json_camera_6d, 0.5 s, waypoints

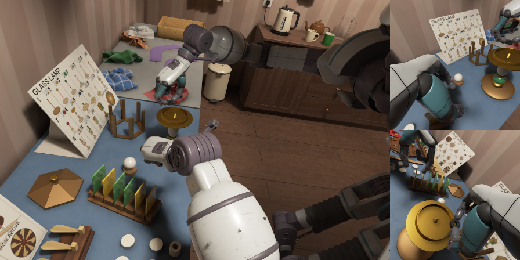R -100 -100 957, -17 80 58, -74 29 -61, 10, tips 24 36 133, 26 77 136, 9 54 84. L -88 98 768, 3 48 88, 91 34 -22, 27, tips 22 -25 153, 22 -91 155, 9 -55 92. Base. Camera 1481, 14 -78 -61
{"right": {"position": [-0.100, -0.100, 0.957], "rotation": [0.654, 0.533, -0.537, -0.736, 0.286, -0.613], "gripper": 0.010, "thumb": [0.024, 0.036, 0.133], "index": [0.026, 0.077, 0.136], "middle": [0.009, 0.054, 0.084]}, "left": {"position": [-0.088, 0.098, 0.768], "rotation": [0.408, -0.809, 0.424, 0.913, 0.344, -0.220], "gripper": 0.027, "thumb": [0.022, -0.025, 0.153], "index": [0.022, -0.091, 0.155], "middle": [0.009, -0.055, 0.092]}, "base": [0.000, 0.000, 0.000]}

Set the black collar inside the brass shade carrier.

{"right": {"position": [-0.077, -0.070, 0.940], "rotation": [0.659, 0.495, -0.566, -0.745, 0.329, -0.580], "gripper": 0.007, "thumb": [0.024, 0.037, 0.133], "index": [0.026, 0.075, 0.135], "middle": [0.009, 0.054, 0.084]}, "left": {"position": [-0.088, 0.098, 0.768], "rotation": [0.408, -0.809, 0.424, 0.913, 0.344, -0.220], "gripper": 0.027, "thumb": [0.022, -0.026, 0.153], "index": [0.022, -0.091, 0.154], "middle": [0.009, -0.055, 0.092]}, "base": [0.000, 0.000, 0.000]}
